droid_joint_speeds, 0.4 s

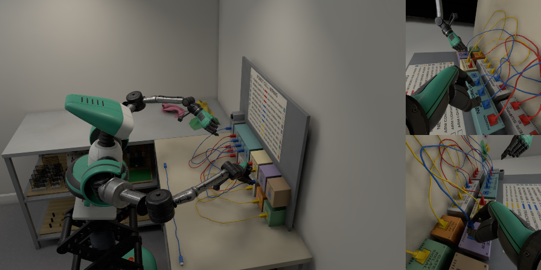R joints 113 51 -99 82 117 -38 -83, 694 -186 165, 71 -2 -71, 3 100 0, 3, tips 16 35 124, 15 61 125, 7 45 63, -10 43 56, -22 42 51. L joints 130 61 -107 99 119 -42 -77, 621 188 233, 72 -1 -70, 2 100 1, 18, tips 15 -24 124, 15 -70 125, 7 -44 74, -10 -40 66, -22 -39 59. Torso joints 192. Base. Camera 235 -1351 1091, 18 86 -48, 98 -20 -1

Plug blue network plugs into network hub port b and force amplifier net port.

[-0.11, -0.05, 0.13, -0.20, 0.19, -0.11, -0.24, 1.00, 0.000, 0.000, 0.000, 0.000, 0.000, 0.000, 0.000, 0.000, 0.000, 0.000, 0.000, 0.000, 0.002, -0.003, 0.002, 0.00, 0.00, 0.00, 0.00, 0.00, 0.00, 0.00, 0.81, 0.000, 0.000, 0.000, 0.000, 0.000, 0.000, 0.000, 0.000, 0.000, 0.000, 0.000, 0.000, 0.000, 0.000, 0.000, 0.000, 0.000, 0.000, 0.000]
